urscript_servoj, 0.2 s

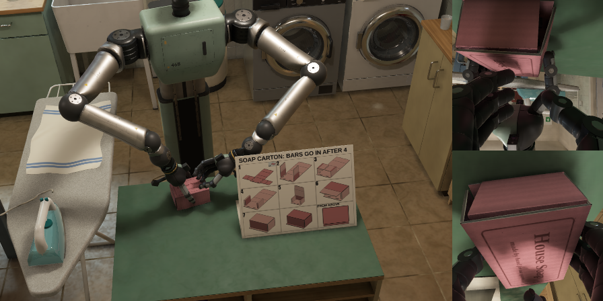R joints 85 42 -112 107 -50 4 -30, 450 -110 49, -9 37 -92, -100 -5 8, 90, tips 0 -54 146, 23 53 148, 0 53 148, -23 54 147. L joints 75 37 -109 100 -16 16 -32, 476 -60 104, -5 -84 -53, 100 -6 -1, 30, tips 0 25 145, 23 -23 147, 0 -23 147, -23 -23 147. Torso joints 795. Base. Camera 1971 -324 1561, -73 18 -66, 27 96 -4
servoj([1.4816, 0.7414, -1.9497, 1.8667, -0.8693, 0.0721, -0.5200]) # right
rq_move(74) # right
set_thumb([0.000, -0.054, 0.146]) # right
set_index([0.023, 0.053, 0.148]) # right
set_middle([0.000, 0.053, 0.148]) # right
set_ring([-0.023, 0.054, 0.147]) # right
servoj([1.3119, 0.6453, -1.9018, 1.7538, -0.2759, 0.2759, -0.5544]) # left
rq_move(195) # left
set_thumb([0.000, 0.025, 0.145]) # left
set_index([0.023, -0.023, 0.147]) # left
set_middle([0.000, -0.023, 0.147]) # left
set_ring([-0.023, -0.023, 0.147]) # left
set_torso([0.795])
set_base([0.000, 0.000, 0.0000])

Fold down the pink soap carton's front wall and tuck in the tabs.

servoj([1.4819, 0.7416, -1.9495, 1.8663, -0.8694, 0.0738, -0.5203]) # right
rq_move(127) # right
set_thumb([0.000, -0.037, 0.145]) # right
set_index([0.023, 0.044, 0.148]) # right
set_middle([0.000, 0.043, 0.148]) # right
set_ring([-0.023, 0.044, 0.147]) # right
set_thumb([0.000, 0.024, 0.144]) # left
set_index([0.023, -0.024, 0.147]) # left
set_middle([0.000, -0.023, 0.146]) # left
set_ring([-0.023, -0.023, 0.146]) # left
set_base([0.000, 0.000, 0.0003])
